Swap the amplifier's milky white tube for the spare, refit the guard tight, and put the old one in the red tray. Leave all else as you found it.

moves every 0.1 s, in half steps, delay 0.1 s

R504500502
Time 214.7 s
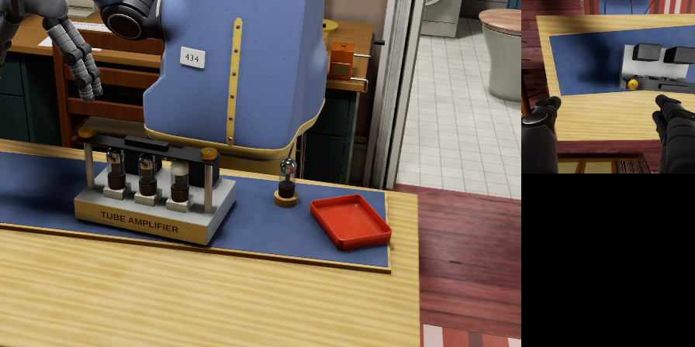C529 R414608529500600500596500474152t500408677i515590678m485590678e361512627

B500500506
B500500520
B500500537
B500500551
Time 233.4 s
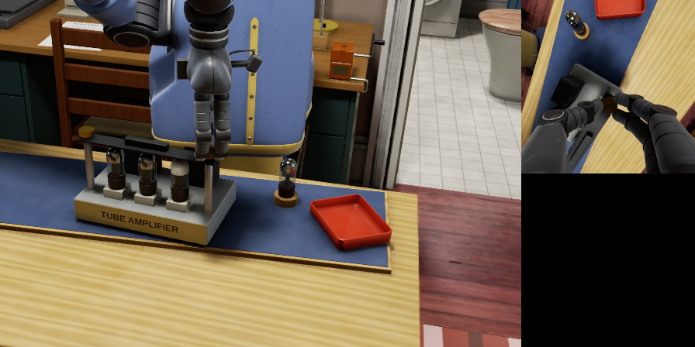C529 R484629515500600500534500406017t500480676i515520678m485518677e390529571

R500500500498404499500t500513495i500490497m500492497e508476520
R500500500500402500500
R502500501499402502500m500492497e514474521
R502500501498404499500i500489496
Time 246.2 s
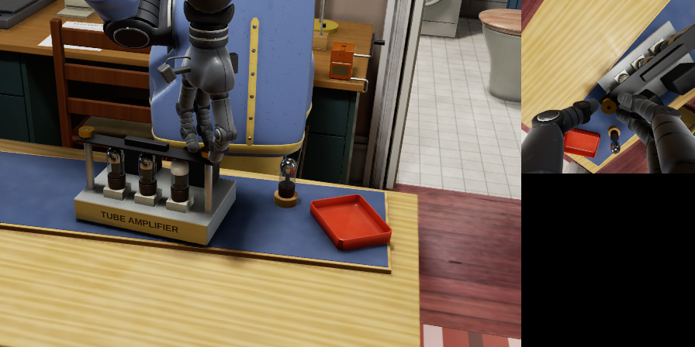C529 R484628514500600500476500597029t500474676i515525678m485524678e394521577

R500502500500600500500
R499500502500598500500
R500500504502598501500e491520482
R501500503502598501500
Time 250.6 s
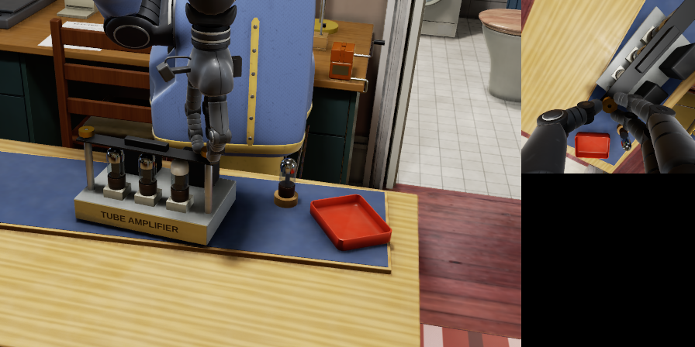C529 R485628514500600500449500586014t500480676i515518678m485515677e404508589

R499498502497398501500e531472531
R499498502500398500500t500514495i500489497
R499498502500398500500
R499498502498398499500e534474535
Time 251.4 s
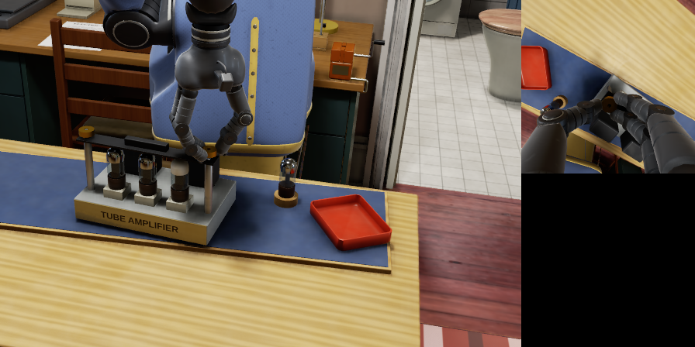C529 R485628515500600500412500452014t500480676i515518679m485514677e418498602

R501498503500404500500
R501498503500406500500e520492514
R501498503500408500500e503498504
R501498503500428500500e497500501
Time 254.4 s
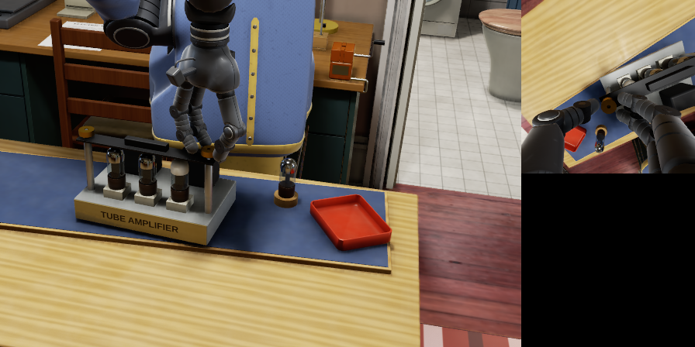C529 R484628514500600500451500587029t500474677i515525678m485525678e395518579

R501502503502602501500e487522480
R499502502500602500500
R499500502500600500500
R499500502502598501500e491520482
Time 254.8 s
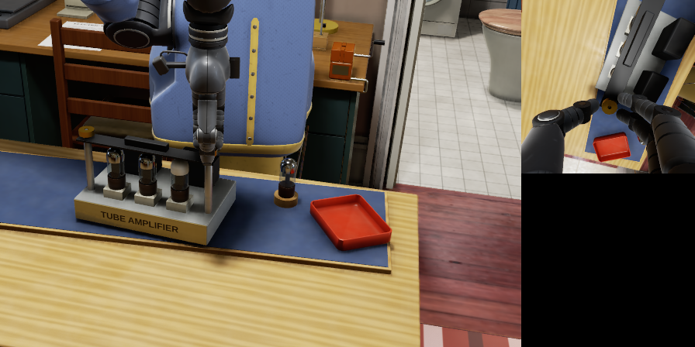C529 R484628514501600500524500597029t500474677i515525678m485525678e391524575

R501502503502598501500
R503500504499598502500
R500502504499598502500t500505500i500495500m500495500e492520485
R500504504502598501500
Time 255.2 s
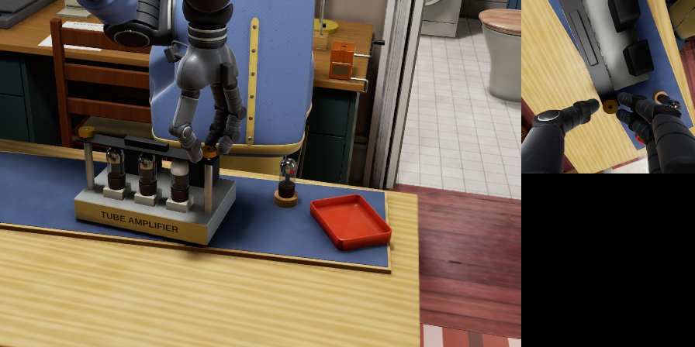C529 R484628514500600499577501563028t500474677i515524678m485525678e389529571

R501502503503590499500t500505500i500495500m500495500e491518487
R501502503500556500500t500505500i500495500m500501500
Rt500501500i500499500m500499500
R504502502500502500500t500503499i500497499m500496499
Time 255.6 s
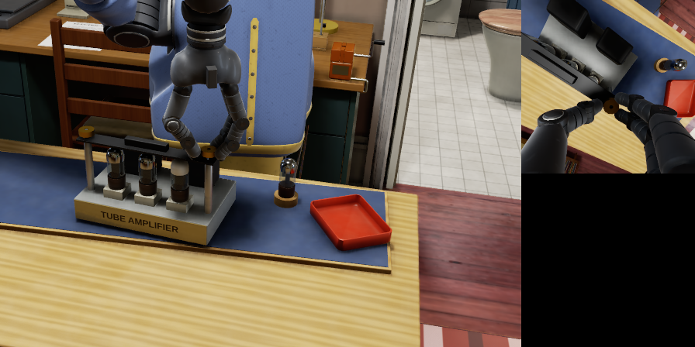C529 R484628515500600500597500525018t500480677i515520678m485522678e388531569

R502502501500500500500t500507497i500494498m500492498
Rt500506497i500495498
R502500501500494500500t500507497i500493497m500493497
R502500501500460500500t500508497i500492497m500492497
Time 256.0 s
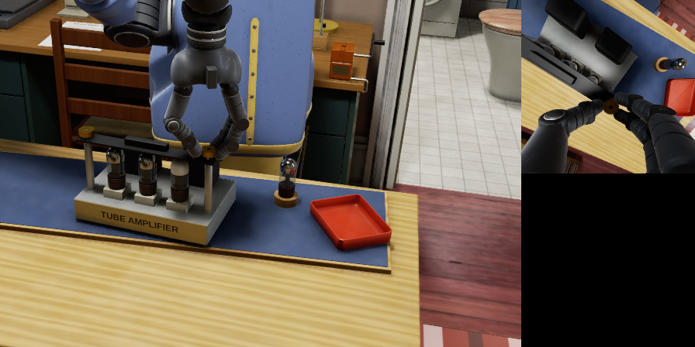C529 R484629514500600500595500530015t500482675i515519677m485520678e388531569

R502500501499424502500t500510496i500491497m500490497e511480514
R504498502499406502500t500511496i500491497m500490497
R504498502500404500500t500511496i500489497m500489497e512476517
R504498502498402499500i500490497
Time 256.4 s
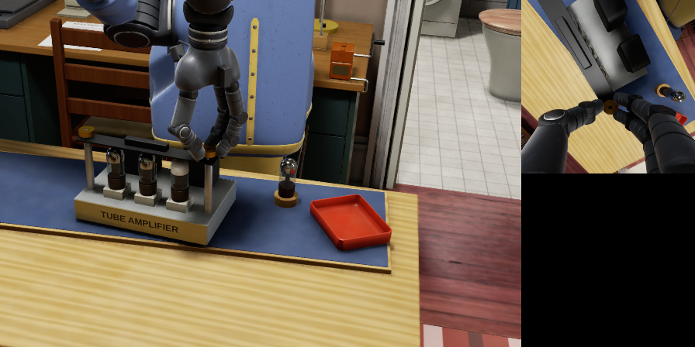C529 R484629514500600500562500578014t500482676i515518677m485519678e390527572

R504498502498400499500t500512495e512474521
R504500502500400500500
R504500502500400500500
R503500504500400500500e515474523
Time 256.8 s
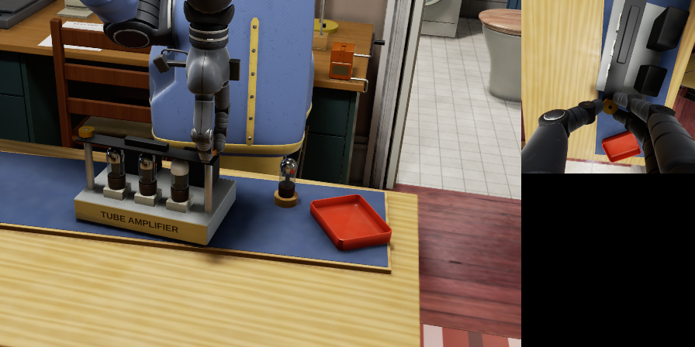C529 R485628514500600500483500599014t500482676i515517678m485519678e393523575

R502500505498400499500
R502500505498400499500e518472527
R502500505500400500500
R502500505500400500500
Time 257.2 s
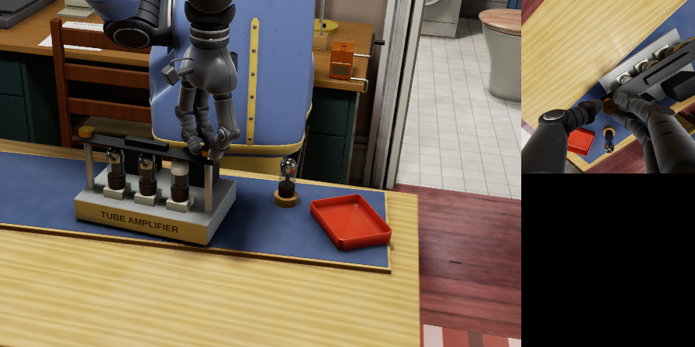C529 R485628514500600500426500568014t500481676i515517677m485518678e397517581

R502500505498400499500e521472526
R500500504498400499500
R499500506500400500500
R499500506500398500500
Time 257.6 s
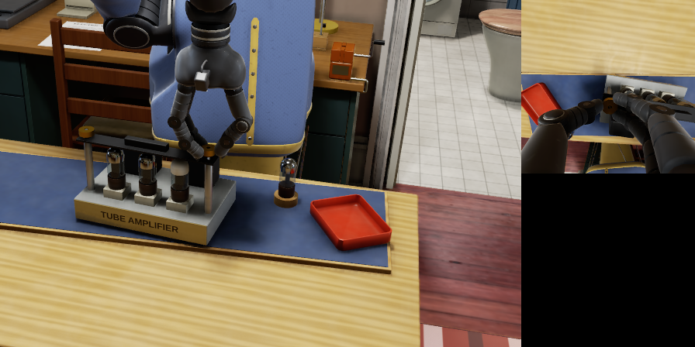C529 R485628514500600500400500499014t500481676i515517677m485518678e401511586

R500500504499398502500e527472531
R500500504498400499500
R499500506500398500500e529472532
R498500504500396500500
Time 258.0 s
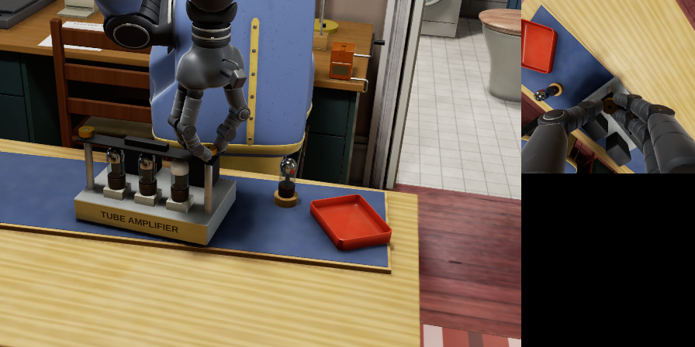C529 R485628515500600500428500431014t500481676i515517677m485518678e407506592

R498500504500394500500
R498500504498400499500
R498500504498434499500
hold
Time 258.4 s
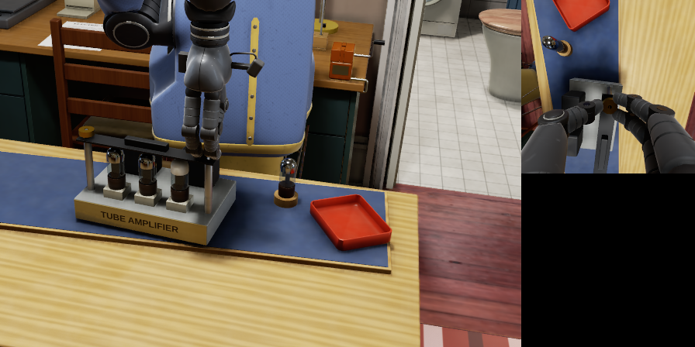C529 R484627515500600500487500401014t500481676i515517677m485518678e412502598

hold
hold
R501482503499508502500e495500502
R500464504499520502500e480504499
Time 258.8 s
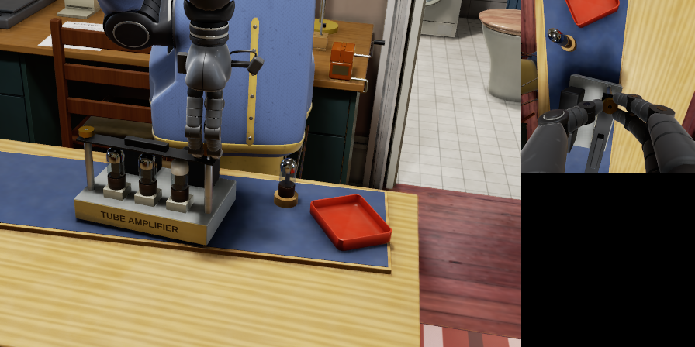C529 R484626515500600500487500401014t500481676i515517677m485518678e411502598

R498464517500544500500e453518483
R494474530502566501500t500512496i500493498m500492497e437528473
R493486537502578501500t500513495i500492497m500491496e432538466
R495496542502580501500e443534476
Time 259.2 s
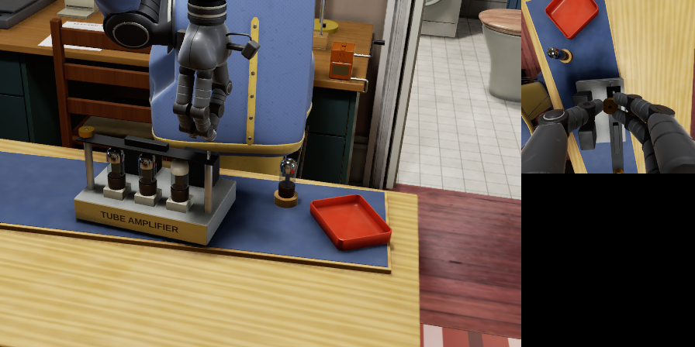C529 R483620521500600500440500420014t500482676i515517678m485518678e398507593

R494504544502580501500
R494508544502580501500
R495512542502580501500
R493518541502578501500e469516491
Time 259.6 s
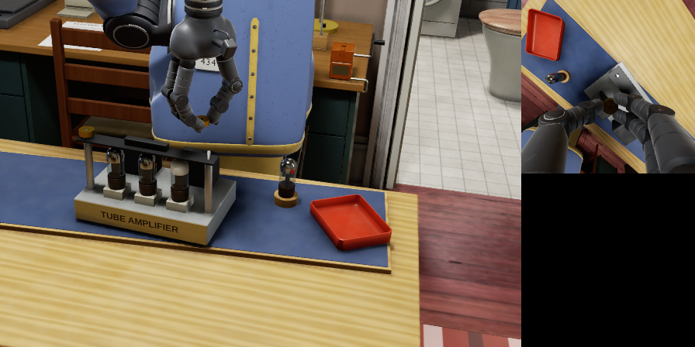C529 R481621529500600500408500460014t500482676i515517678m485518678e388513590

R493522537502578501500e470518492
R496526536500578500500e470522488
R496530531500580500500e472526484
R496532530502580501500e476526481
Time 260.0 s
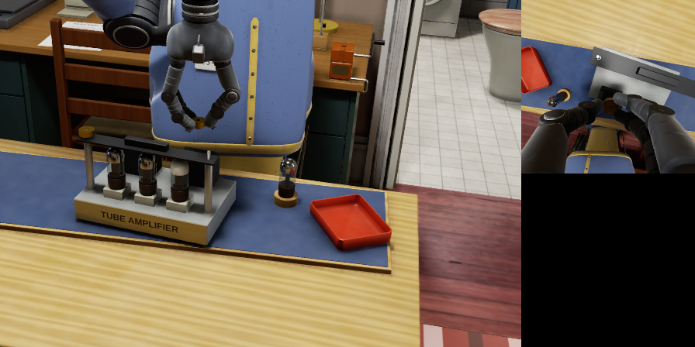C529 R479627536500600499402500518014t500482676i515517678m485518678e382517588

R496536525502580501500e479528479
R497540519502578501500e481528475
R500542513502578501500e486528475
R502542510500574500500e488528474
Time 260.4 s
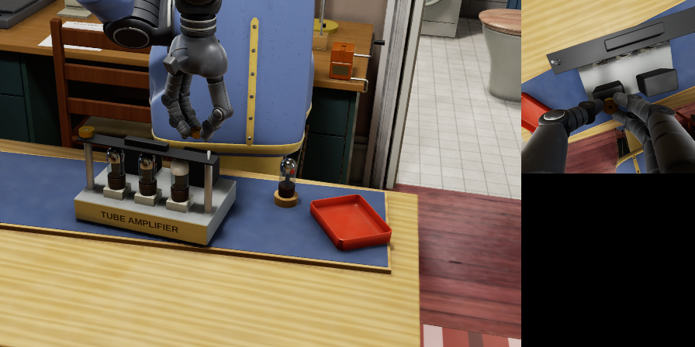C529 R478635540500600500429500570014t500482676i515517678m485518678e379523582

R502538505500548500500
R501530503500520500500t500509496i500493497m500493497
R501518503500506500500t500503499i500498499m500497499
Rt500499500i500501500m500501500
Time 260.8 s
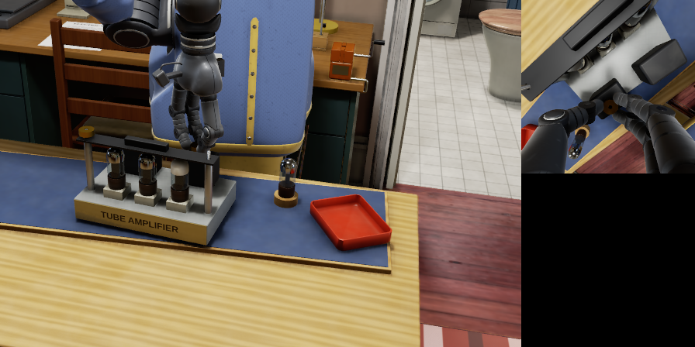C529 R478641541500600500447500584015t500481676i515518678m485519678e378527578

Rt500498500i500502500m500502500
Rt500497500i500503500m500503500
Rt500496500i500504500m500504500
Ri500504500m500504500
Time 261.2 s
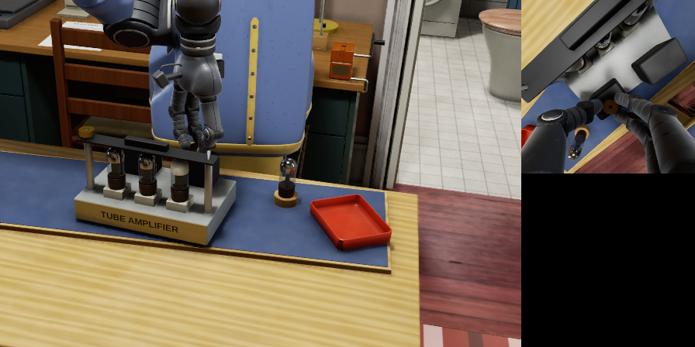C529 R478641541500600500446500584022t500477676i515521678m485523678e378528578

hold
Ri500502500m500502500
Ri500502500
hold
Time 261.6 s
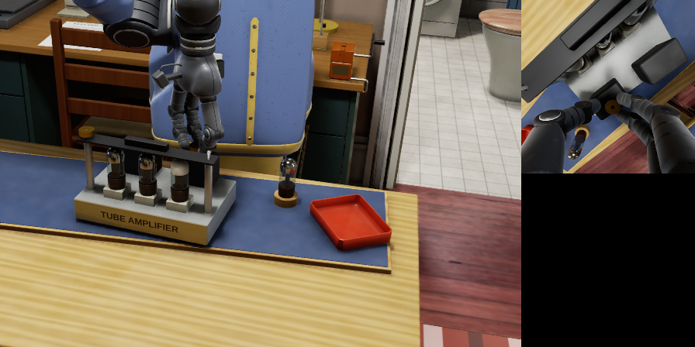C529 R478641541500600500446500584026t500476676i515524678m485525678e378528578

hold
hold
Ri500499500
R502490501500504500500t500495500i500505500m500504499
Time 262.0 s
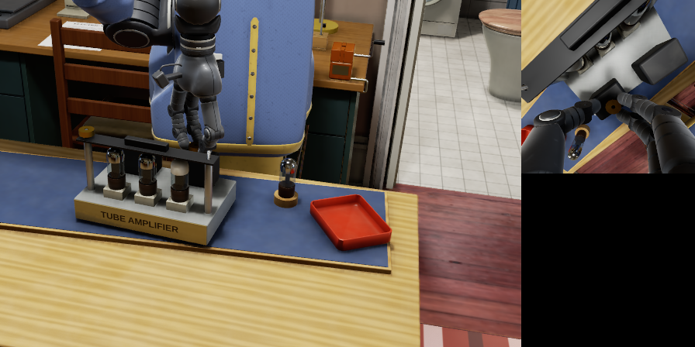C529 R478641541500600500446500584026t500476676i515525678m485525678e378528578

R502472501500510500500i500506500m500505499
R497458501499530502500t500495500i500506500m500506500
R491454500499554502500i500502500m500501500e490484524
R483456498500570500500i500499500m500499501e481490524
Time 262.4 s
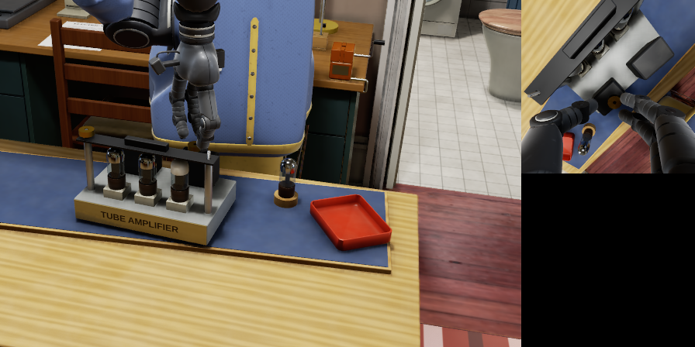C529 R477633540500600500467500594037t500471676i515530678m485530677e376525581

R473460496500578500500e473496522
R467468495502578501500e479482537
R462474495502576501500e482474545
R462476495499576502500e476488535
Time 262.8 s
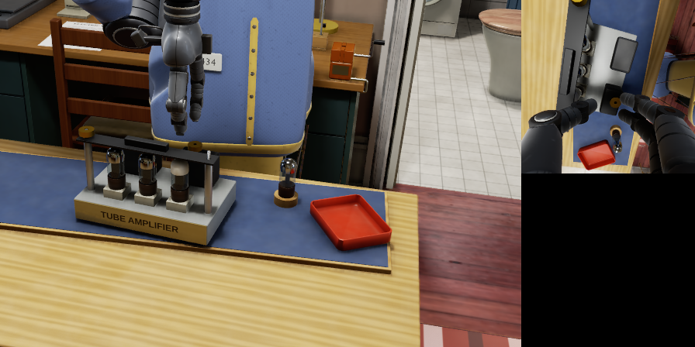C529 R470626539500600500524500597036t500470676i515529678m485529678e371522588

R459480493499576502500e469504522
R455484491502576501500e471502523
R455486491502576501500e479484538
R454488493499578502500e479486537
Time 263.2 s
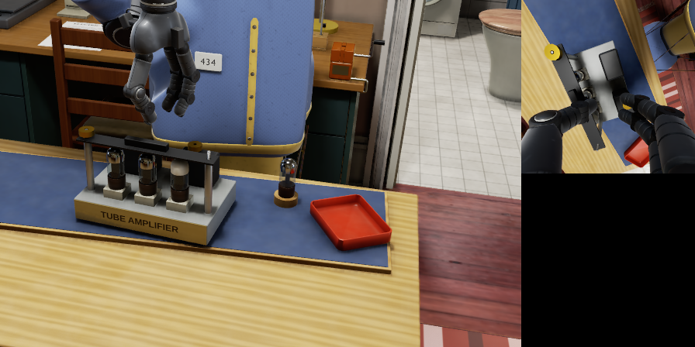C529 R459621537500600500578499563036t500470676i515529678m485529678e365522594

R455490496499576502500e471502522
R453492492499576502500e467514513
R453496490502576501500e471512514
R453498492502578501500e481492533
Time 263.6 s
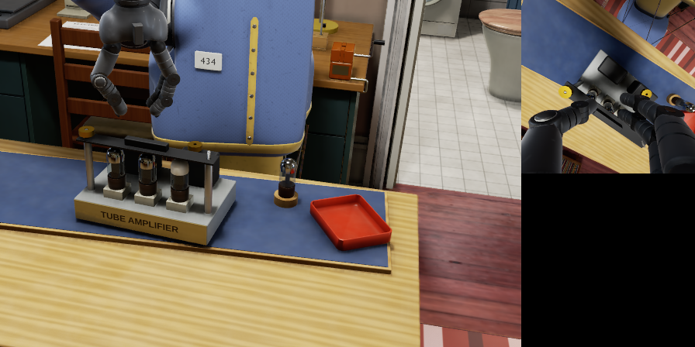C529 R448620534501600500599499510036t500470676i515529678m485529678e359524598

R454496493499578502500e483490534
R455498496499576502500e476504522
R453504492499576502500e470516512
R452508489499576502500e468520506
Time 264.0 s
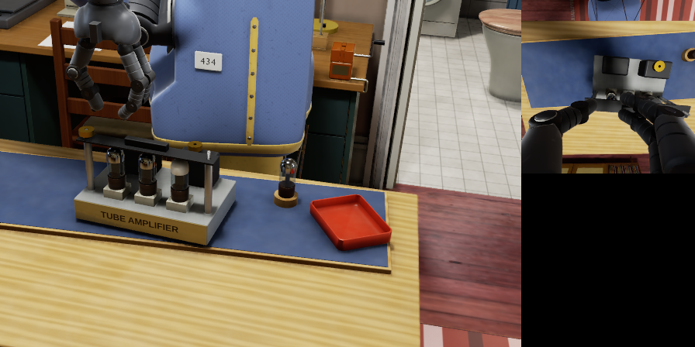C529 R437620532500600500589500454036t500470676i515529678m485529678e353524603

R454510493500576500500e468522506
R462516495500570500500e471522504
R472524497501558503500e481516502
R487522500501538503500e496502504
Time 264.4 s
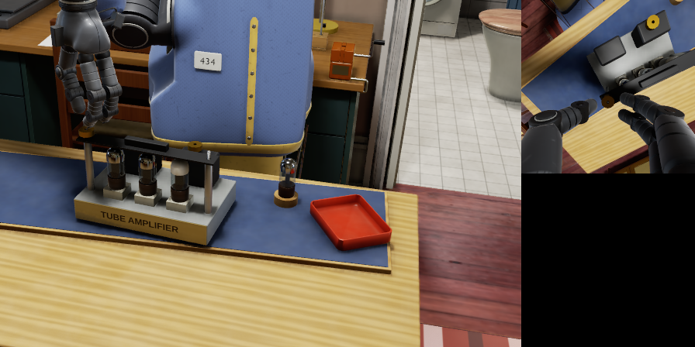C529 R430623531500600500561500421036t500470676i515529678m485529678e348529604

R497510501e499496506
R504500502500504500500e497498505
hold
R502502501
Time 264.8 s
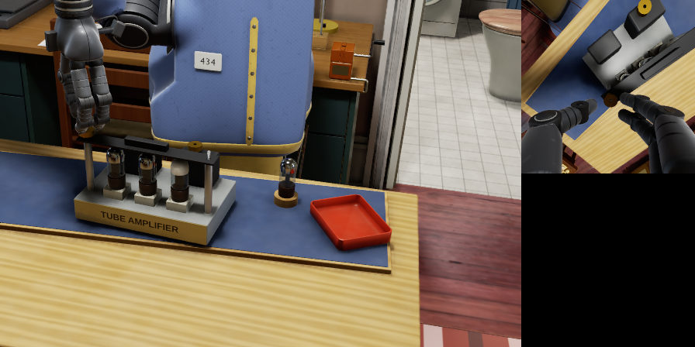C529 R429624531500600500554500416036t500470676i515529678m485529678e348528604

hold
hold
R505508503497498501500
R505516503497496501500
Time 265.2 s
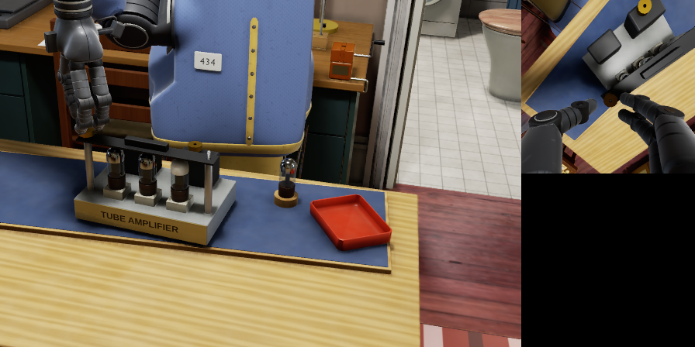C529 R430625531500600500555500416036t500470676i515529678m485529678e348529604

R504520502500496500500
R504516502500496500500
R503510504
hold
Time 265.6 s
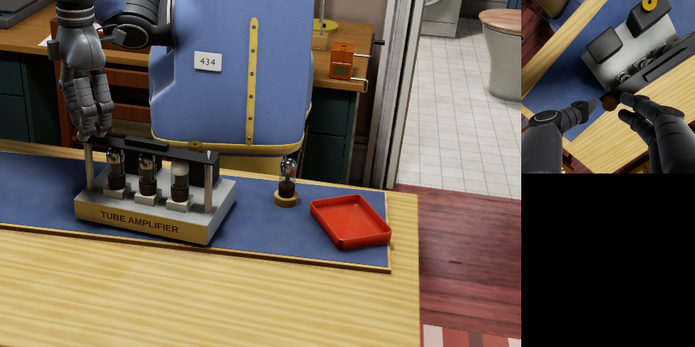C529 R430628531500600500557500418036t500470676i515529678m485529678e347530603

hold
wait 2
R502502501
R502506501
R502508501
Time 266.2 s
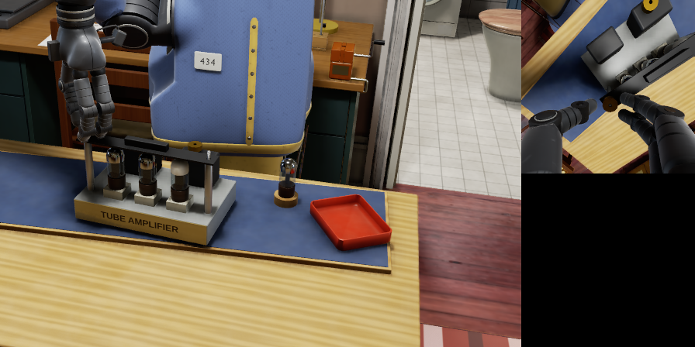C529 R430628531500600499557500418036t500470676i515529678m485529678e347530602

R504510502
R504512502
R501500503
hold
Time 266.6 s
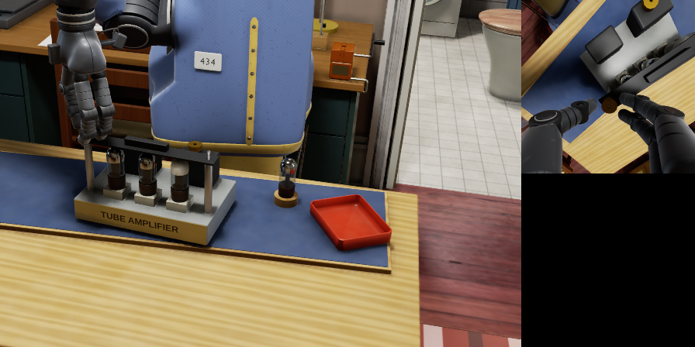C529 R430630530500600499557499418035t500470676i515528677m485529678e346531602

Ri500501501
hold
Ri500500501
hold
R504500502500502500500
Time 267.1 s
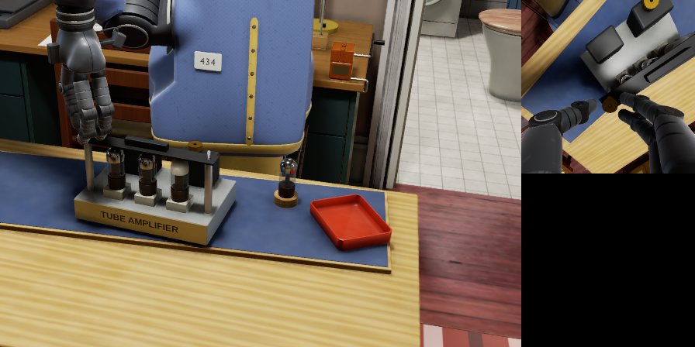C529 R430629530500600499557500418036t500470676i515528678m485529678e347531602

R504496502500514500500
R504494502502530501500
R503496504502552501500e498502499
R504500504500568500500t500504501i500494500m500495500
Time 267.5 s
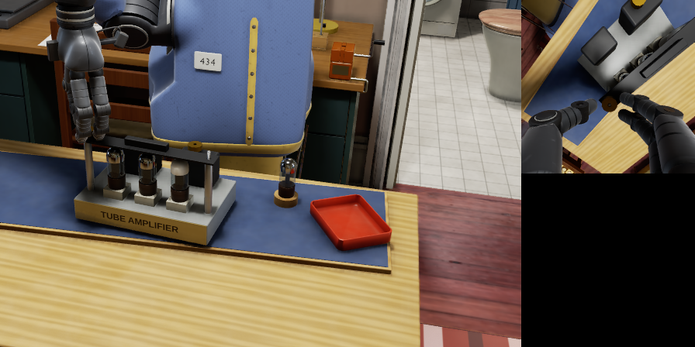C529 R430628530500600500537500407036t500470676i515529679m485529678e347531601

R503502504500574500500e493508496
R504502502500568500500t500504500i500494499m500495500
R504502502500540500500t500501500i500498500m500499500
Rt500505498i500496498m500496499
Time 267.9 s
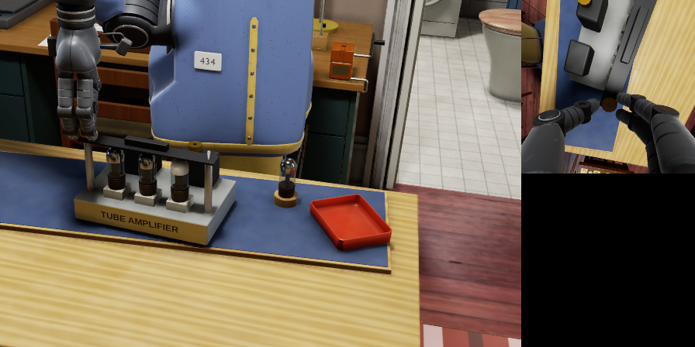C529 R430629531500600500493500400026t500474677i515523678m485524678e346533600

Rt500503500i500498500m500497500
Rt500504499i500497499m500497499
Rt500507498i500494498m500495498
Rt500512496i500489497m500490497
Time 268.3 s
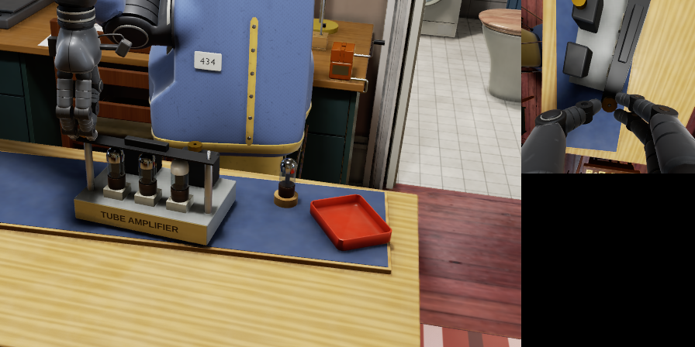C529 R430629531500600500493500400018t500479675i515520677m485519677e346533600

Rt500510496i500491497m500492498
Rt500505499i500494499m500498500
Rt500506498i500494498m500498499
Ri500493498m500497499
Rt500508498i500492498m500496499
Rt500508497
R502500501500492500500
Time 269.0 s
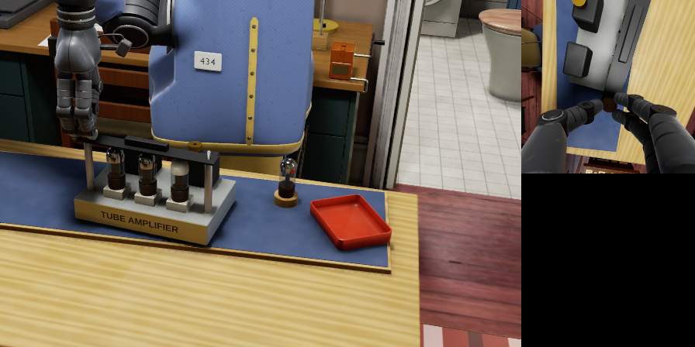C529 R430629531500600500493500400015t500480676i515519678m485517677e346533600

R502500501500458500500m500495499e503494508
R501500503500422500500i500492497
R501500503497406501500t500509497i500491497e504488511
R501502503498404499500t500511497i500490497m500493498
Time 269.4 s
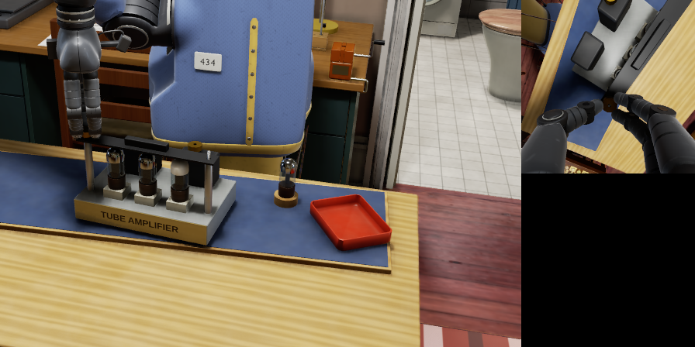C529 R430629531500600500540500408015t500480676i515519678m485517677e346532601

R501500503500404500500t500512495i500489496m500492497e505486512
R502500501500404500500
R504502502499404502500i500488496e508486511
R502502501500404500500t500512496m500491497
